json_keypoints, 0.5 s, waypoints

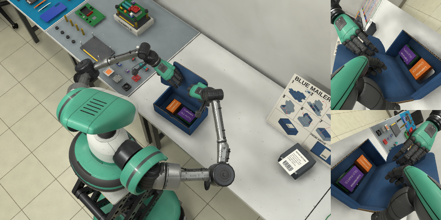R 503 -82 185, 29 2 -96, -11 99 -2, 83, tips 16 -1 125, 21 97 125, 4 97 126, -12 97 121, -28 95 107. L 487 101 185, 29 1 -96, -2 100 0, 84, tips 15 2 124, 21 -96 126, 4 -96 125, -13 -97 121, -28 -98 106. Base. Camera -169 -664 1699, 30 38 -87, 70 -71 -7
{"right": {"points": [468.7, -83.6, 300.1, 508.9, -132.9, 186.1, 497.1, -30.5, 184.2], "thumb": [16.5, -1.2, 124.6], "index": [21.0, 96.9, 125.4], "middle": [4.2, 96.9, 125.6], "ring": [-12.2, 97.3, 121.3], "little": [-28.3, 95.4, 106.9]}, "left": {"points": [451.4, 99.9, 299.5, 485.7, 152.9, 185.0, 487.7, 49.4, 184.6], "thumb": [15.5, 2.1, 124.0], "index": [21.0, -96.5, 125.7], "middle": [3.7, -96.4, 125.3], "ring": [-12.7, -97.1, 121.5], "little": [-28.0, -97.8, 105.8]}, "base": [0.0, 0.0, 0.000]}

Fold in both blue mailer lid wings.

{"right": {"points": [477.7, -90.9, 367.4, 517.2, -141.5, 253.4, 506.6, -38.2, 251.3], "thumb": [15.2, -2.8, 124.5], "index": [21.0, 96.5, 125.4], "middle": [4.3, 96.6, 125.6], "ring": [-12.2, 97.1, 121.1], "little": [-29.3, 98.6, 105.4]}, "left": {"points": [458.3, 107.3, 365.3, 492.0, 161.1, 251.1, 495.4, 57.8, 250.2], "thumb": [15.8, 1.9, 125.0], "index": [21.0, -96.1, 125.6], "middle": [3.8, -95.7, 125.3], "ring": [-12.6, -96.5, 121.4], "little": [-28.2, -97.2, 106.0]}, "base": [0.1, 0.0, 0.000]}
